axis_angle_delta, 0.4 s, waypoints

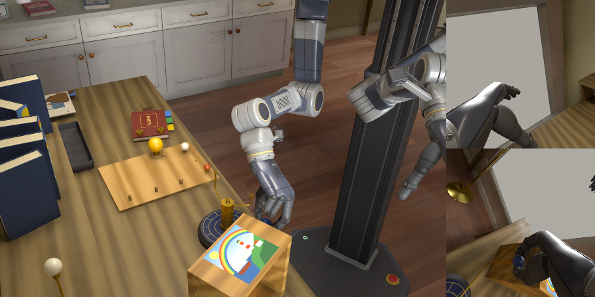R 536 -54 151, 42 -4 -91, 11 99 0, 20, tips 13 29 124, 23 63 125, 6 64 125, -10 43 56, -22 42 51. L 581 242 388, 52 -5 -85, -58 -76 -31, 96, tips 15 12 123, 21 -106 124, 4 -106 125, -13 -107 122, -28 -104 102. Base. Camera 1170 271 847, -67 -47 -58, -58 82 1

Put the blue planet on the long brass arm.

right position: 0.3 -0.2 0.1; rotation: 0.30 0.95 0.06 0.2; gripper: 0.5; thumb: 0.6 2.4 -0.8; index: -0.1 -0.9 -0.3; middle: 0.0 -1.2 -0.5; ring: 0.0 0.0 0.0; little: 0.0 0.0 0.0
left position: 0.1 0.0 0.0
base: 0.0 0.0 0.0
